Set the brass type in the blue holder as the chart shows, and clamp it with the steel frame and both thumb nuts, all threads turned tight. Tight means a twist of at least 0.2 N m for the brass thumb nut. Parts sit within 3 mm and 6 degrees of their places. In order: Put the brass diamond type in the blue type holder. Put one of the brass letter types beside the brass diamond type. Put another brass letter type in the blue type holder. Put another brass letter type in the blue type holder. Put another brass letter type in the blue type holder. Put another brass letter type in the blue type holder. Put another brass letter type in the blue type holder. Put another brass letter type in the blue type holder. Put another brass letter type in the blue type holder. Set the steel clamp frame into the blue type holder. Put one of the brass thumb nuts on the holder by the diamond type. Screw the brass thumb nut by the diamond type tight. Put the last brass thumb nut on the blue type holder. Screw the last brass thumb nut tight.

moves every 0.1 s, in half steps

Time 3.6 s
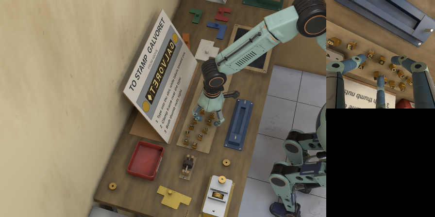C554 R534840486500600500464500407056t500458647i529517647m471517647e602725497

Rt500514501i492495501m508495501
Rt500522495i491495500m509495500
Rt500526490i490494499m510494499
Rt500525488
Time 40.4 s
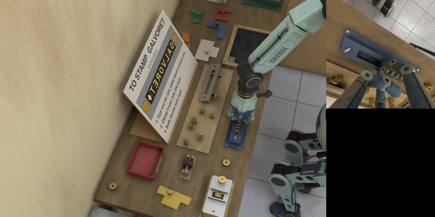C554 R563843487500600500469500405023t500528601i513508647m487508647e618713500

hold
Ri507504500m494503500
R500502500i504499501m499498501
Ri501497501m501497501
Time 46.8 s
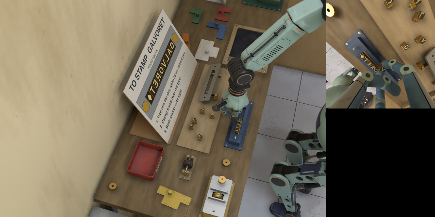C554 R556835485500600500501500600021t500528602i512506647m487506647e617714499

R555504524502572499500
R539510516500546500500
R519508509499522498500
R505502504
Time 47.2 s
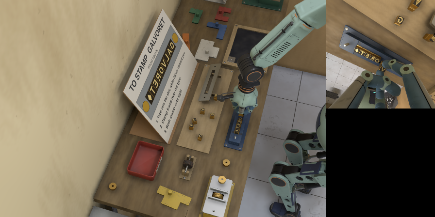C554 R563837488500600499531501595021t500528602i512506647m487506647e622711501

R500500500502500499500
hold
hold
hold
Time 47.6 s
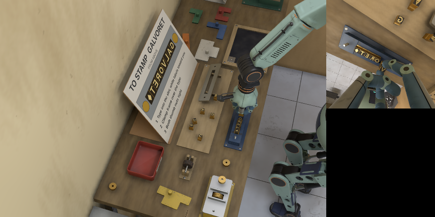C554 R563837488500600500530500595021t500528602i512506647m487506647e622711500

R501504502499502498500
R501508502496502498500
R501510502496502498500
R501512502
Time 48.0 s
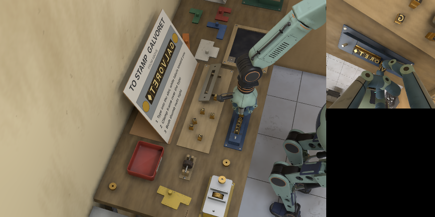C554 R563838488501600498531501595021t500528602i512506647m487506647e620712501

R500512500499502498500
R500512500
R500512500500500500500
R500510500
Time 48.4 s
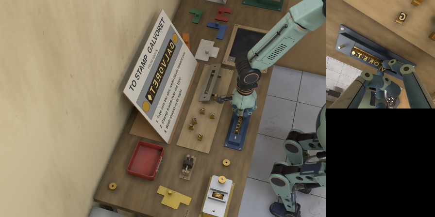C554 R563841489502600498532502595021t500528602i512506647m487506647e618713501

R500510497
R499510496
hold
hold
hold
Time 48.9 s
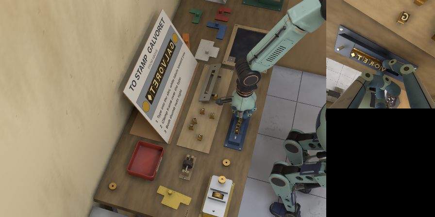C554 R563843488502600498532501595022t500528602i512506647m487506647e617714500

Rt500500499i506503500m494503500
Ri506504499m494504499
Rt500500501m494504499
Rt500500501i503502500m497502500
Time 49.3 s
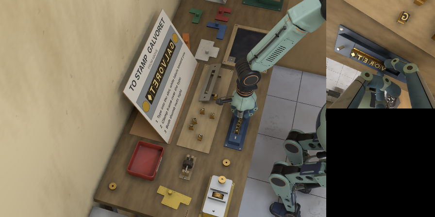C554 R563843488502600498532502595029t500528602i517509646m482509646e617714500

Ri500500501m500500501
Rm502499501
hold
Ri499500500
Rm501500500
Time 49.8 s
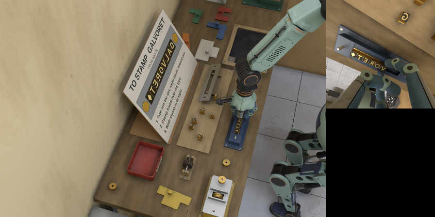C554 R563842488502600498532502595029t500528603i517509647m483509647e617714500

hold
hold
R494478499500498500500
R482460499500494500500
R442468498500480500500
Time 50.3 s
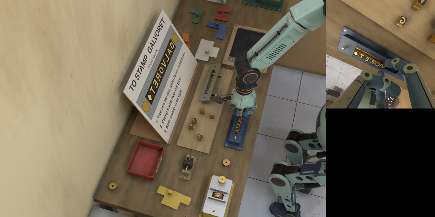C554 R562839488502600498531502595029t500528602i517510647m483509647e619712500

R400486496501466502500
R380498496501456502500
R376502496500450503500
R382502497501450504500
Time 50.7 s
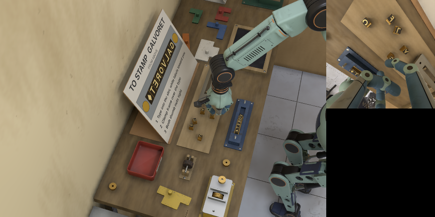C554 R538836487502600499500501600029t500528603i517510647m483509647e606722499

R387504498501456504500
R419514497501472502500
R454526499501488502500
R482518499
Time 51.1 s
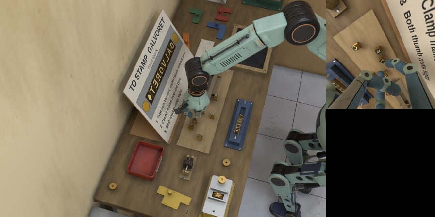C554 R520839486501600500478500597029t500528603i517510647m483509647e594733497

R496506501
hold
hold
R504512495500498500500
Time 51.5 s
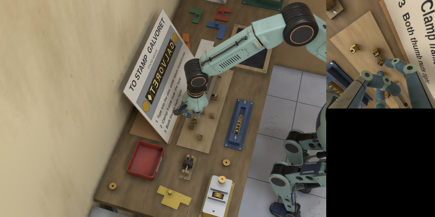C554 R520840486500600500478500597029t500528602i517510647m483509647e594734497

R506522488500496500500
R506524491
R504522495
R502514499
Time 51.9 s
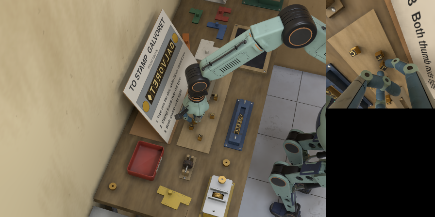C554 R520844485500600500476500597028t500528603i517510647m483509647e593735496

hold
hold
Ri495497500m505497500
hold
Rm504498500
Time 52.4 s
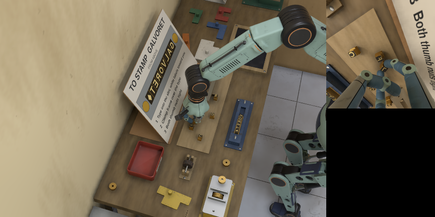C554 R521845485500600500476500597024t500528602i514508647m486508647e593736496

hold
Ri496498499m503499499
Ri495498498m505499499
Ri493498497m506498498
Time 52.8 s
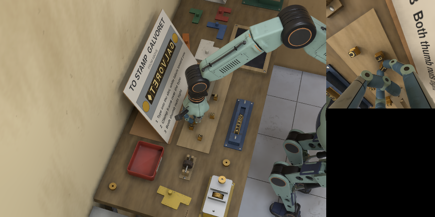C554 R520845485500600500476500597022t500528603i513507647m487507647e593735496

Ri493498497m507498498
Ri492499496m508498497
Ri491499495m509499496
hold
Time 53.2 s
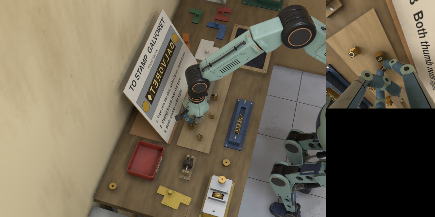C554 R521845485500600500476500597022t500528603i513506647m488506647e593735496

hold
R500480500
R503458500500494500500
R521450505500466500500
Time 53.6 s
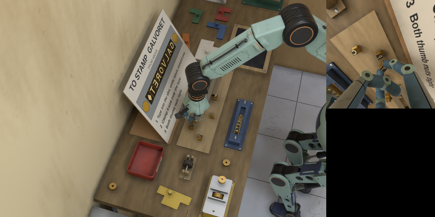C554 R520842485500600500475500597022t500528602i513507646m488506647e594733496

R539454509498434501500
R553472511498414501500
R557490513499406498500
R557498513500402497500
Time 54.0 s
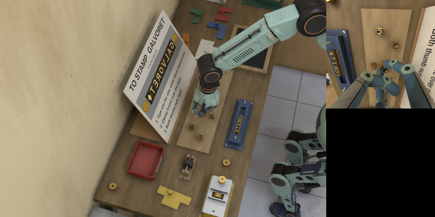C554 R531835487499600500425500566022t500528603i513507646m488506647e603724498

R553498511499402498500
R550500511500404500500
R550500511500406500500
R550500511499404498500
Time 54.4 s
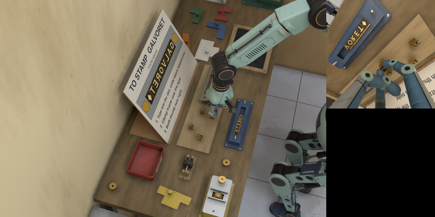C554 R542835489499600500400499499022t500528602i513507646m488506647e610718500

R548500512499404498500
R551500512500404500500
R555498512500404500500
R559498514500406497500
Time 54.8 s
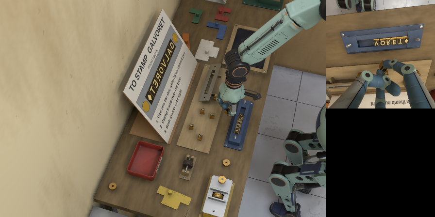C554 R553835492499600499426499433022t500528603i513507646m488506647e618713501

R562500514500412497500
R553506511500434500500
R538510507500458500500
R520508503499480498500
